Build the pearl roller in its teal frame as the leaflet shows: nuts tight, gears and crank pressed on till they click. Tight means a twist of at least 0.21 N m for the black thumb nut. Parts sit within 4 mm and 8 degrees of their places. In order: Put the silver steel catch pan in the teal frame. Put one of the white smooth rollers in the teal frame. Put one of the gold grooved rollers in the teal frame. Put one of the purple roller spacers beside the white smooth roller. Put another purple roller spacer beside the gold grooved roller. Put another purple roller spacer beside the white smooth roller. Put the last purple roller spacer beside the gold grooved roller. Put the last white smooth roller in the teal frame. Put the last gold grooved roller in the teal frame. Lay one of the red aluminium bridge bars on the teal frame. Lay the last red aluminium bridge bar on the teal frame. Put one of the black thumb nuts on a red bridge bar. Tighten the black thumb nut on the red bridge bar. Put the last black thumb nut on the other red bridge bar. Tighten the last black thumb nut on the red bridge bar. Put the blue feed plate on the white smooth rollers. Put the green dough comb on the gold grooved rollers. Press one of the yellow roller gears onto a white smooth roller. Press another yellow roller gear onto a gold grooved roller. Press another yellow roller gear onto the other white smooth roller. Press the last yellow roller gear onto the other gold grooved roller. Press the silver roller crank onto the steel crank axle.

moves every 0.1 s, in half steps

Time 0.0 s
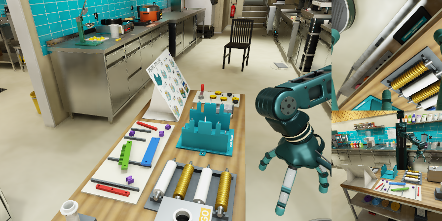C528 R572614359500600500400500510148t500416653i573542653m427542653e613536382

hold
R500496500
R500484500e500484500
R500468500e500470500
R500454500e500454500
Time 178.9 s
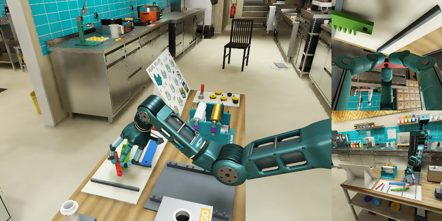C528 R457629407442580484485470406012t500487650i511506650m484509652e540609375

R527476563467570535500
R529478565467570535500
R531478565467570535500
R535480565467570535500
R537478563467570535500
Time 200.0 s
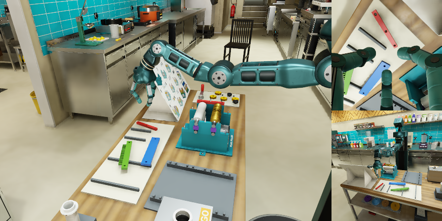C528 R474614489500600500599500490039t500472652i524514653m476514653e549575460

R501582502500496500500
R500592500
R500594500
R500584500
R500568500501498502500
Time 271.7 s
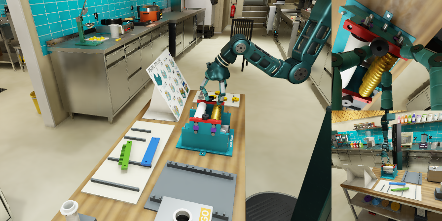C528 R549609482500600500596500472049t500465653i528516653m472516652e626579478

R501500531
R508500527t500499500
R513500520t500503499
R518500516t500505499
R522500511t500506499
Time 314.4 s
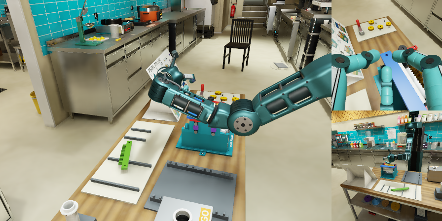C528 R517586474561536571554547430022t500480651i516509651m483510651e553588403

R496490502521496482500
R498496502509500491500
R500498500
R500498500500500500500
hold
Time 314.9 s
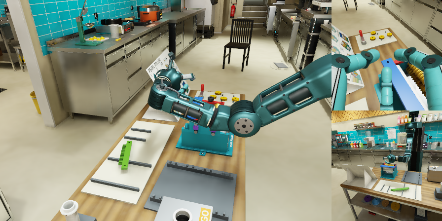C528 R517585474562527573557548434027t500478652i519511652m481511652e554589402

hold
hold
R502502500
hold
R502500502
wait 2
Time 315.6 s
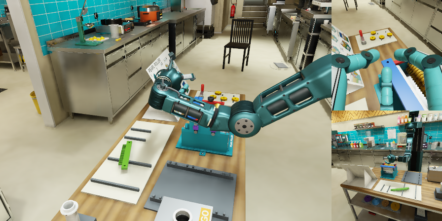C528 R517585474562527573557548434027t500478652i519511652m481511652e554589402

hold
R500504500
R500514500e500514500
R502530500e500530500
R500544500e500542500
R500554500e500544500
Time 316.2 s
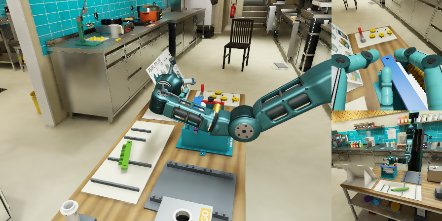C528 R517591474562527573557548434027t500478652i519511652m481511652e554594402

R500550500e500544500
R500542500e500542500
R500540500e498542500
R500542500e500542500
R500540500e500542500
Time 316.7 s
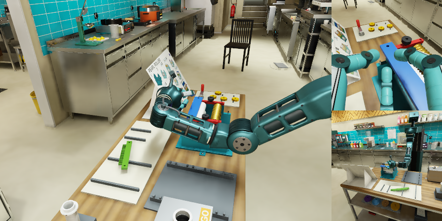C528 R517603474562527573557548434027t500478652i519511652m481511652e554606402

R500542500e500542500
R500542500e500542500
R500534500e498540500
R500518500e498530500
hold
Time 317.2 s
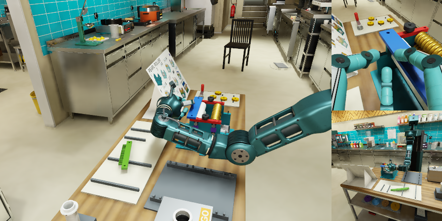C528 R517612474562527573557548434027t500478652i519511652m481511652e554616402

hold
hold
hold
R502502500
R510502497500502500500
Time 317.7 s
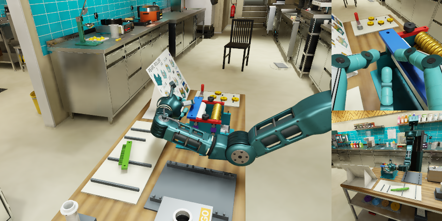C528 R517612474562527573557548434027t500478652i519511652m481511652e554616402

R522500494502506500500
R527500492502510502500
R530500494500512502500
R524500494500510500500
R518500497500508498500
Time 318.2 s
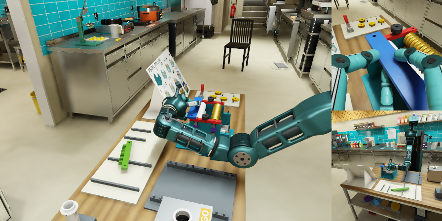C528 R524612472567527569552549430027t500478652i519511652m481511652e556618402

R510500497
R504500500500502500500
hold
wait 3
Rt500504500i496498500m504498500
hold
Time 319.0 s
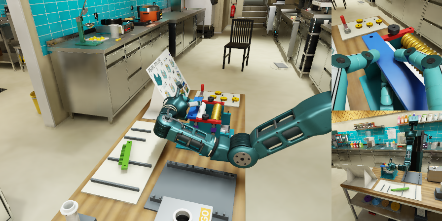C528 R525612472569527567551549429024t500480652i518510652m482510652e556618402

Rt500504500m504498500
Rt500504500i496498500m504498500
Rt500504500i496498500m504498500
Rt500504500i496498500m504498500
Rt500505500i495497500m500500499
Rt500505500m500500499
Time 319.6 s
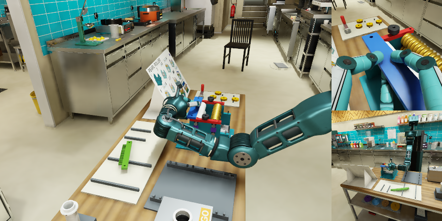C528 R525612472569527567551549429014t500486653i513508653m485508653e556618402

Rt500506500i494497499
Rt500506500i493496499
Rt500507499
Rt500508499i493496499
Rt500505497i494497496m504498498
Rt500509495i489494493m510494495
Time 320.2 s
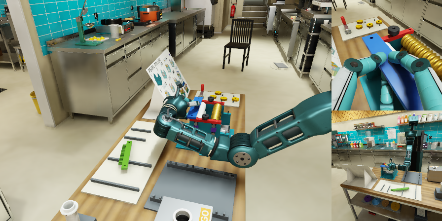C528 R525611472569527567551549429010t500490654i510506655m484509653e556618402

Rt500513492i484491489m515491492
Rt500513493i483490489m517490491
Rt500512493
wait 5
R492500501500500500500
R484496501502500498500
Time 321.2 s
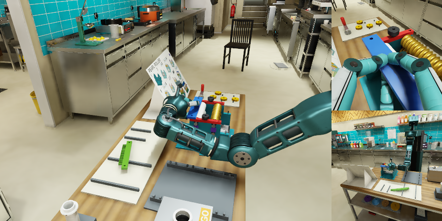C528 R525611472569526567551549429005t500494651i507504652m484509653e556618402

R476496504504502494500
R472500504507502491500t500507497i490494494m512493494
R470510506507502493500
R472522506
R484534503t500508495i489493493m514492493
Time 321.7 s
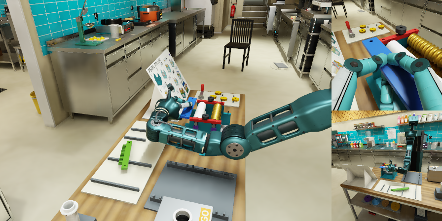C528 R518613473571519567552549431005t500494652i507504652m485509653e549610404

R500540500500500500500t500510494i487493491m515491492
R512534495t500511494i486492491m516491491
R516520495i486492490
R510508497
R504502500
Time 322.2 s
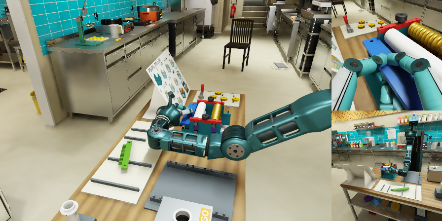C528 R519619473571519568552550431004t500494652i506504652m485509652e550611403

Ri486492491
hold
R504500500500500498500
R500502500502500496500
R496504502504500494500
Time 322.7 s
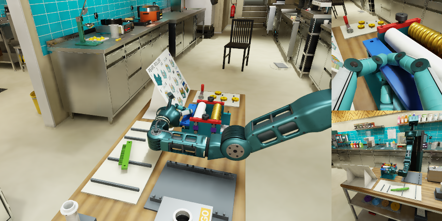C528 R519620473572517568553549431004t500494652i507504652m485509652e550611403

R496506502
R496508502
R498506500
R500506500
R502510500
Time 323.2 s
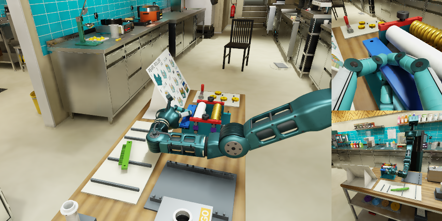C528 R518622473572516568554549432004t500494652i507504652m485509652e549609404

R500510500
R500510500
R500510500
R500508500
R500504500
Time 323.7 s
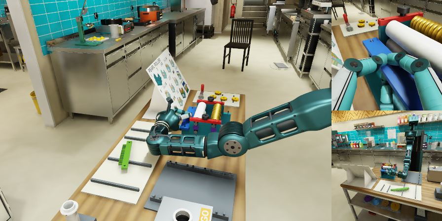C528 R518624473572516568554549432004t500494652i507504652m485509652e548608404

R500502500
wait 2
Rt500509495i488493492m515491492
Rt500501498i496498496m509495496
Rt500490500i506504500m501499499
Rt500486501i511506501m498501500
Rt500486501i511507501m497502500
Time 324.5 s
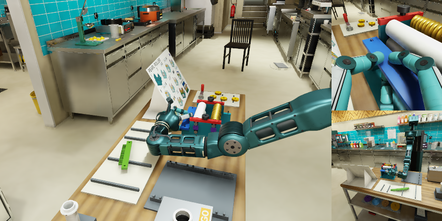C528 R518625473572516568554549432017t500483652i513507652m484509652e548608404

Rt500491501i510506501
R500500500t500498500i504502500
Ri501500500
R494500502500498500500i499499500
R482500503500492500500t500501500
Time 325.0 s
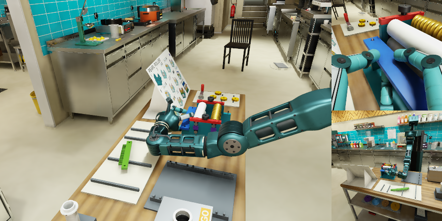C528 R518625473571516569555549432025t500479652i518511652m482510652e548608404

R472500506500486500500m501500500
R464500507500484500500
R468500507500486500500
R482500503500492500500
R494502502
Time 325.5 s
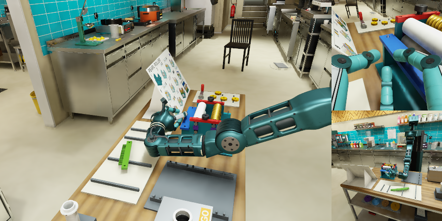C528 R511625475564515576562549438024t500480652i518510652m482510652e546605404

hold
hold
hold
R494492502497504514500t500495500i504502500m495503500
R484484505493508533500t500489500i509505500m490505500
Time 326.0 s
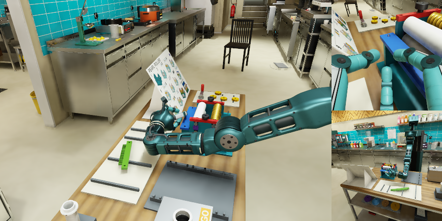C528 R510624475564521574557552437028t500477653i519511652m481511652e545603404

R475474508488512549500t500484500i514508500m486508500
R471474510485514561500t500484500i515508500m486508500
R465474513486516571500m490506500
R463480513484520578500
R463488511486524579500
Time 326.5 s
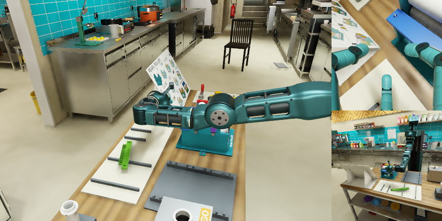C528 R501620478547564561510564424064t500459653i535520652m465520652e538585409

R464500507486526577500
R464512503488528577500
R462518501490532577500
R462524499494536575500
R463526495494540573500
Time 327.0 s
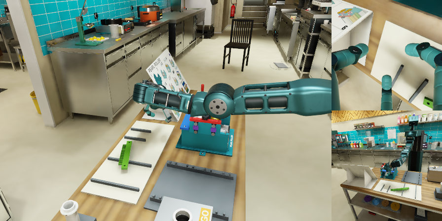C528 R491624478512587547454547425065t500459653i535520652m465520652e538579414

R463530489496544571500
R465528487495548569500
R465526483495550567500
R466524479495552565500
R468522472497556562500
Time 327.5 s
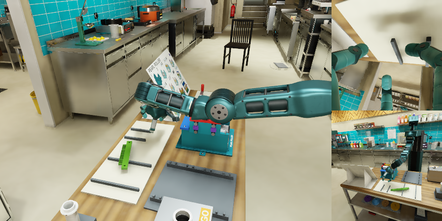C528 R480631473475584548409496459065t500459653i535520652m465520652e539584414

R472518470497558560500
R473514466494560557500
R475508466492562555500
R479504464492566551500
R483502463492568549500
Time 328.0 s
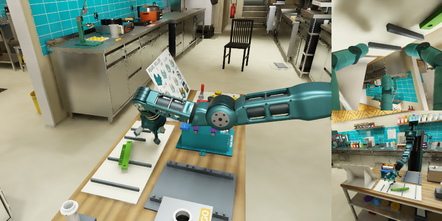C528 R473634465468571562415450513065t500459653i535520652m465520652e539588410

R485498461490568547500
R487496461486568547500
R487492461484568545500
R487490463483570543500
R489490465481570540500
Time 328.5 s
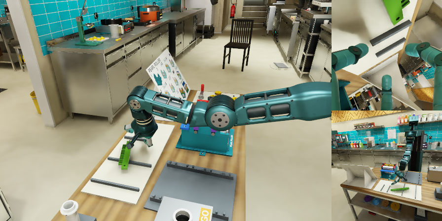C528 R470632455482569570465429561065t500459653i535520652m465520652e538586407

R489488465477570538500
R489488467475570538500
R489488469473572536500
R490488471471572534500
R488486475468570533500
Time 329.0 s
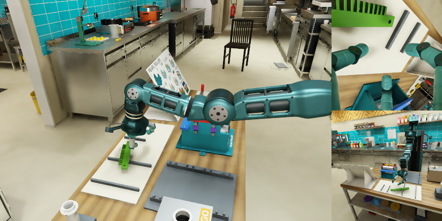C528 R467630446500581558533445577065t500459653i535520652m465520652e536581407

R486488477466570531500
R484490479464570531500
R485492483462568529500
R485494487460568527500
R483496491458568525500
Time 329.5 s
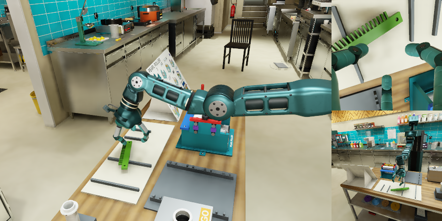C528 R463628440504597525585483550065t500459653i535520652m465520652e537580412

R483500491458566525500
R484504495460560523500
R488508497463554519500
R490508501471542514500
R492506501479530510500
